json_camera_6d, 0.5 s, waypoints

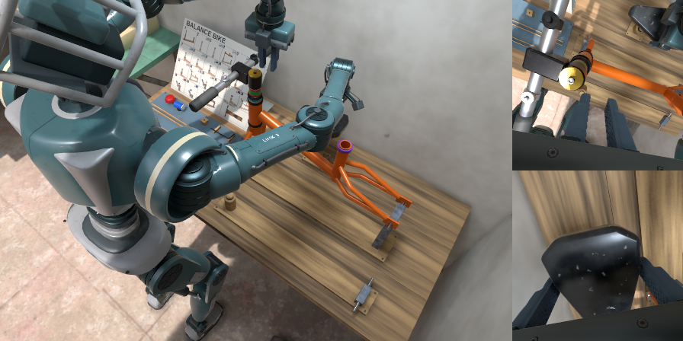R 241 -163 1199, 0 58 82, -59 66 -47, 96. L 31 -275 940, -1 57 82, 89 38 -26, 20. Base. Camera 1106, 0 -57 -82
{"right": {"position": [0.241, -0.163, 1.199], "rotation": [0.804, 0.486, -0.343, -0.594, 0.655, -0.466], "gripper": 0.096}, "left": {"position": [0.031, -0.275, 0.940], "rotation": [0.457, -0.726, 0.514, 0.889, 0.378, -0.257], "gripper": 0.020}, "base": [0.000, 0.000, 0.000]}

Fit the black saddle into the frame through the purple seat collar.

{"right": {"position": [0.234, -0.217, 1.073], "rotation": [0.804, 0.486, -0.342, -0.594, 0.655, -0.467], "gripper": 0.086}, "left": {"position": [0.031, -0.275, 0.940], "rotation": [0.457, -0.726, 0.513, 0.889, 0.378, -0.257], "gripper": 0.020}, "base": [0.000, 0.000, 0.000]}
